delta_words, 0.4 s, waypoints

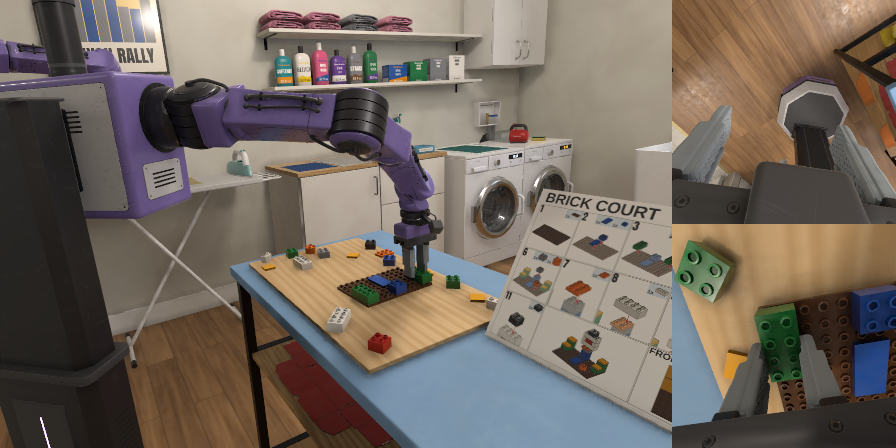R 171 401 980, 0 100 0, -85 0 -53, 31. L -667 57 1323, 0 100 0, 97 0 -24, 94. Camera 444, -2 27 96, 100 6 0

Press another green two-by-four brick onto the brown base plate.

R down 13 tipaway 0 close 31 L right 0
